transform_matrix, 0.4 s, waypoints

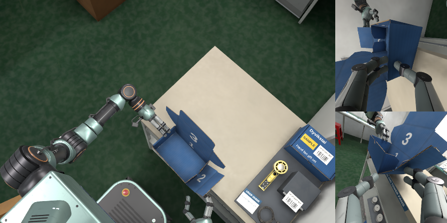R 369 -180 895, 61 77 -21, 74 -44 51, 56, tips 0 -37 145, 12 36 146, -12 36 147. L 479 101 897, 1 -92 -38, 3 38 -92, 11, tips 0 15 145, 12 -13 146, -12 -13 146. Base. Camera 267 -115 2234, 21 19 -96, 69 -73 0
right matrix: -0.294 0.739 0.606 0.369 0.464 -0.444 0.766 -0.180 0.836 0.506 -0.212 0.895; gripper: 0.056; thumb: 0.000 -0.037 0.145; index: 0.012 0.036 0.146; middle: -0.012 0.036 0.147
left matrix: -1.000 0.029 0.007 0.479 0.004 0.382 -0.924 0.101 -0.029 -0.924 -0.382 0.897; gripper: 0.011; thumb: 0.000 0.015 0.145; index: 0.012 -0.013 0.146; middle: -0.012 -0.013 0.146
base: 0.000 0.000 0.000

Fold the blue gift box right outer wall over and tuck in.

right matrix: -0.381 0.761 0.525 0.376 0.458 -0.338 0.822 -0.142 0.803 0.554 -0.220 0.907; thumb: 0.000 -0.036 0.145; index: 0.012 0.036 0.147
left matrix: -1.000 0.019 0.005 0.477 0.003 0.392 -0.920 0.099 -0.019 -0.920 -0.392 0.888; gripper: 0.000; thumb: 0.000 0.014 0.145; index: 0.012 0.005 0.139; middle: -0.012 -0.002 0.142
